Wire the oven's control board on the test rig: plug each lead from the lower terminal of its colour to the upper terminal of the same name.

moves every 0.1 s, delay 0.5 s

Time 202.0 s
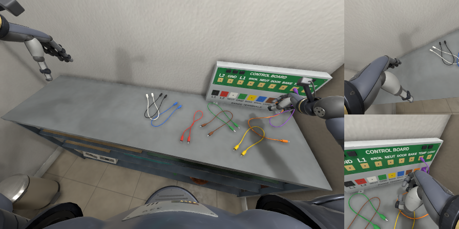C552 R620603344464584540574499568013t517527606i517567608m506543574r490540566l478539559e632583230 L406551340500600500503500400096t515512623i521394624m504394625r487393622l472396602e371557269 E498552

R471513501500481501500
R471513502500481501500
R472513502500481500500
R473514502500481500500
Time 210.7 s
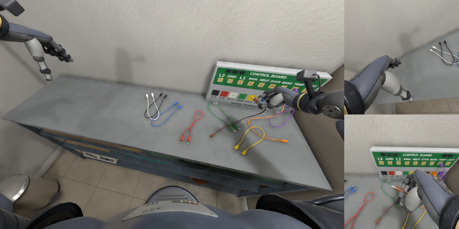C552 R592587333454583531555500584001t518536606i518557609m507545563r490543555l478542550e633582231 L406551341500600500503500400096t515512623i521394624m504394625r487393622l472396602e371557269 E498552

R531513509499518499500
R530515511500518499500
R528517512500519499500
R527519513500519500500
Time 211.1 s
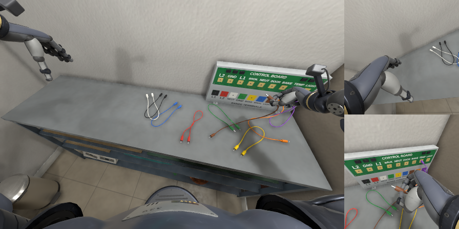C552 R607588335464583542575500566001t518536606i518557609m507545563r490543555l478542550e632583230 L406551340500600500503500400096t515512623i521394624m504394625r487393622l472396602e370557269 E498552

R526520514500519500500e505484516
R525522514499518500500e505482519
R524523514499518499500
R523524514500519500500
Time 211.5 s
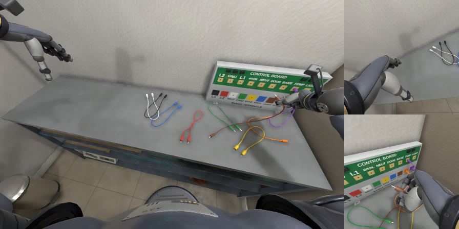C552 R621593340477583550590500543001t518536606i518557609m507545563r490543555l478542550e633581232 L406551340500600500503500400096t515512623i521394624m504394625r487393622l472396602e371557269 E498552

R522525515500519500500
R520528516500518500500
R519530518500517500500
R518531519500513500500
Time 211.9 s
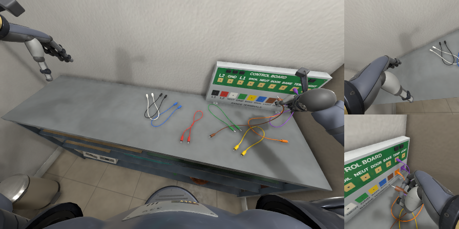C552 R633603346491584553599500517001t518536606i518557609m507545563r490543555l478542550e636575238 L406552341500600500503500400096t515512623i521394624m504394625r487393622l472396602e370557269 E498552

R517531519500509499500
R515529518
R512526516500501500500
R508520512
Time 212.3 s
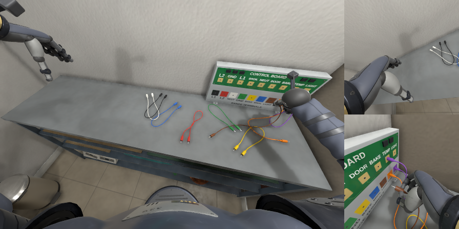C552 R643614353506584554599500489001t518536606i518557609m507545563r490543555l478542550e632583250 L406552340500600500503500400096t515512623i521394624m504394625r487393622l472396602e370557269 E498552

R504513508500500500500
R502506504
R501502501
hold
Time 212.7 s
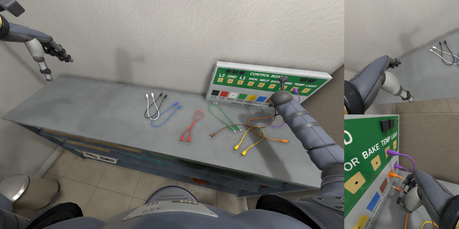C552 R650627361512584553598499478001t518536606i518557609m507545563r490543555l478542550e624592260 L406552340500600500503500400096t515512623i521394624m504394625r487393622l472396602e370557269 E498552

hold
hold
hold
R501500504
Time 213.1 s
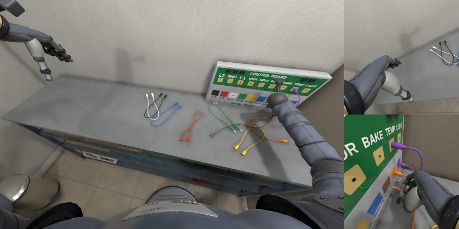C552 R652632364512584553598500478001t518536606i518557609m507545563r490543555l478542550e621595264 L406552340500600500503500400096t515512623i521394624m504394625r487393622l472396602e370557269 E498552

R501501508
R501501508
R501501506
R501500504
R501499503
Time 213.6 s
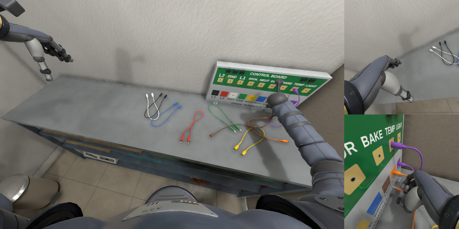C552 R652632364512584553598499478001t518536606i518557609m507545563r490543555l478542550e621595264 L406552340500600500503500400096t515512623i521394624m504394625r487393622l472396602e370557269 E498552

R501499502
R500500502
hold
R500500500
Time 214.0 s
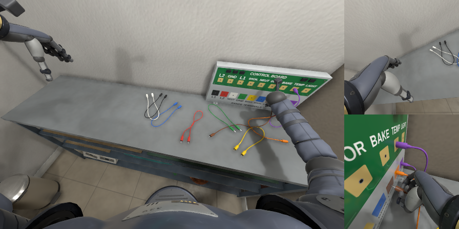C552 R653632367512584553598500478001t518536606i518557609m507545563r490543555l478542550e619595266 L406552340500600500503500400096t515512623i521394624m504394625r487393622l472396602e370557269 E498552

R500499500
R500498500
R500497500
R500496500
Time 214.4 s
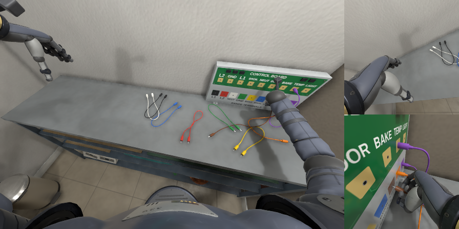C552 R653632368512584553598500478001t518536606i518557609m507545563r490543555l478542550e618595268 L406552340500600500503500400096t515512623i521394624m504394625r487393622l472396602e370557269 E498552

hold
R500497501t504527479i507472475
hold
hold
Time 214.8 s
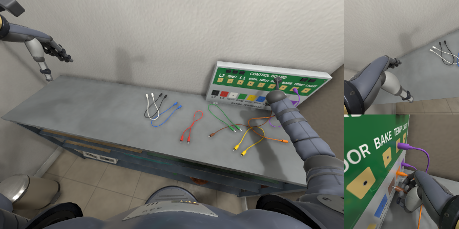C552 R653632368512584552598500478001t518536606i518557609m507545563r490543555l478542550e618595268 L406552340500600500503500400096t515512623i521394624m504394625r487393622l472396602e370557269 E498552

hold
hold
hold
R500497501
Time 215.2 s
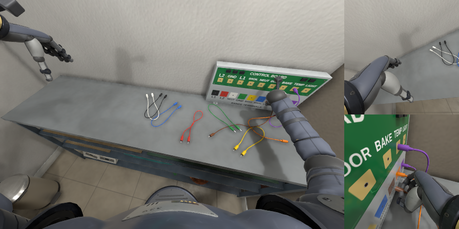C552 R653631368512584552598500478001t517536606i518557609m507545563r490543555l478542550e618595268 L406552340500600500503500400096t515512623i521394624m504394625r487393622l472396602e370557269 E498552

R500496502t504525482i507474478
R500495503t503523484i506475480
R500496505t503522485i506476481
R500497506502501500500t503521486i505477482
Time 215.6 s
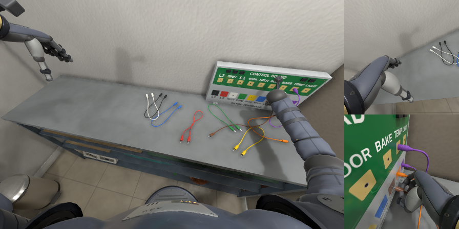C552 R653631368512584552598500478001t517536606i518557609m507545563r490543555l478542550e618595268 L406552340500600500503500400096t515512623i521394624m504394625r487393622l472396602e370557269 E498552

R500498507503502499500t503520487i505478483e499498505
R500498508504502499500
R500499509505502499500t504519488
R499500510504502499500i505479484
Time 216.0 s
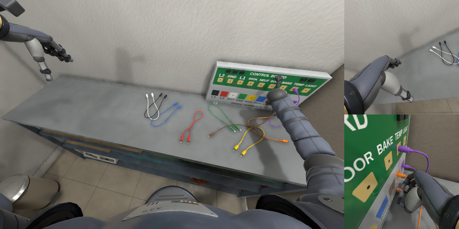C552 R653630369512584552598500478001t516535607i518557609m507545563r490543555l478542550e618595269 L406552341500600500503500400096t515512623i521394624m504394625r487393622l472396602e370557269 E498552

R499500509503501499500
R499500508
R500500507501500500500
Rt506518489
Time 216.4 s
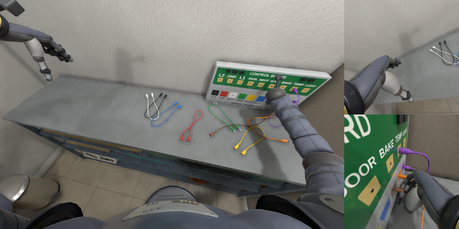C552 R654629371515582555597500475001t514535606i518557609m507545563r490543555l478542550e618594271 L406551341500600500503500400096t515512623i521394624m504394625r487393622l472396602e370557270 E498552

hold
hold
R499500507
hold
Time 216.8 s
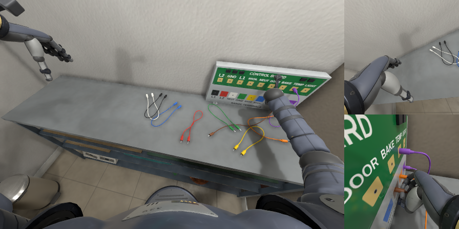C552 R654629373517580557596499473001t514535606i518557609m507545563r490543555l478542550e617595272 L406551341500600500503500400096t515512623i521394624m504394625r487393622l472396602e371557270 E498552

hold
Lm500501500
Li498500500m500515500r500508501l500501501
Li496500500m500547485r500538496l502520507
Li495500500m501555465r502563471l505552498
Lm502541453r502553450l507562471
Rt507518490i505480485 Li498500500m502517465r502526452l505541452
Lr501504473l502513464
